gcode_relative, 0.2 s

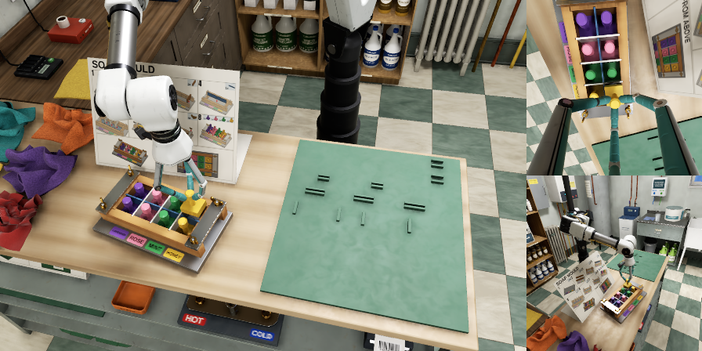R 114 -731 124, 0 3 -100, 26 97 3, 16, tips 0 -13 199, 14 9 199, -11 7 199. Base. Camera 708 -1007 914, -49 42 -76, 70 71 -6

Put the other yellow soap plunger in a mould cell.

G91 G1 X-0.4 Y1.0 Z-4.4 A0.0 B0.0 C0.0 S13.3
